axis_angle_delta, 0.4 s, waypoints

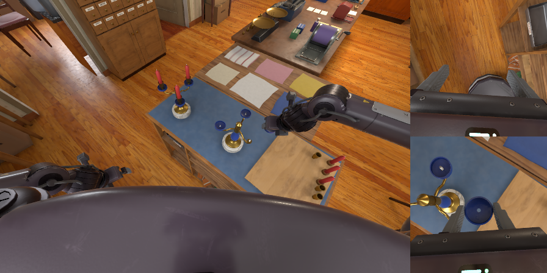R 484 -251 1010, 44 -1 -90, 2 -100 2, 53. L 232 393 922, 25 18 -95, 57 -82 -1, 110. Base. Camera 119 6 1542, 48 4 -87, 8 -100 0

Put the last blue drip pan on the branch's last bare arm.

right position: -4.0 7.5 -0.7; rotation: 0.11 0.27 0.96 7.1; gripper: 4.9
left position: 0.0 0.1 0.0; rotation: -0.33 0.35 -0.88 0.6
base: 0.0 0.0 0.0
